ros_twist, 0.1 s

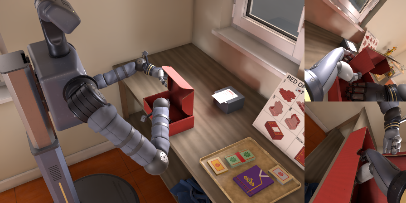R 482 -9 775, 44 -3 -90, 11 99 3, 88, tips 11 -5 125, 17 98 125, 4 98 125, -12 100 122, -28 98 106. L 558 73 907, -12 -97 -21, -99 12 0, 38, tips 14 -17 124, 21 -73 125, 4 -67 125, -12 -66 122, -27 -72 110. Base. Camera -63 -1022 1808, 33 71 -63, 89 -45 -5

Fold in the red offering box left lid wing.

right_twist: {linear: {x: 0.000, y: 0.000, z: 0.000}, angular: {x: 0.00, y: 0.00, z: 0.00}}
right_gripper: {position: 0.086}
right_thumb: {thumb_x: 0.000, thumb_y: 0.000, thumb_z: 0.000}
right_index: {index_x: 0.000, index_y: 0.000, index_z: 0.000}
right_middle: {middle_x: 0.000, middle_y: 0.000, middle_z: 0.000}
right_ring: {ring_x: 0.000, ring_y: 0.000, ring_z: 0.000}
right_little: {little_x: 0.000, little_y: 0.000, little_z: 0.000}
left_twist: {linear: {x: 0.013, y: -0.027, z: -0.001}, angular: {x: 0.00, y: 0.00, z: 0.00}}
left_gripper: {position: 0.026}
left_thumb: {thumb_x: 0.001, thumb_y: 0.011, thumb_z: 0.000}
left_index: {index_x: 0.000, index_y: 0.000, index_z: 0.000}
left_middle: {middle_x: 0.000, middle_y: 0.018, middle_z: -0.002}
left_ring: {ring_x: 0.000, ring_y: 0.016, ring_z: -0.010}
left_little: {little_x: 0.000, little_y: 0.000, little_z: 0.000}
cmd_vel: {linear: {x: 0.000, y: 0.000}, angular: {z: 0.00}}
